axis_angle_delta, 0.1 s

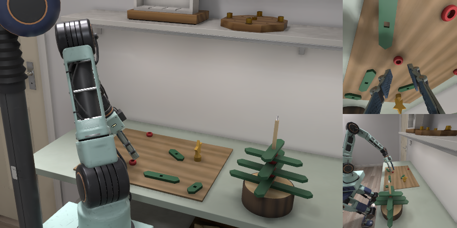R 480 169 66, 35 -34 -88, 70 72 0, 44. Base. Camera -661 -467 746, 85 36 -38, 39 -92 2

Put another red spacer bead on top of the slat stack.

position: 0.1 0.0 -0.7; rotation: 0.90 0.30 0.31 0.2
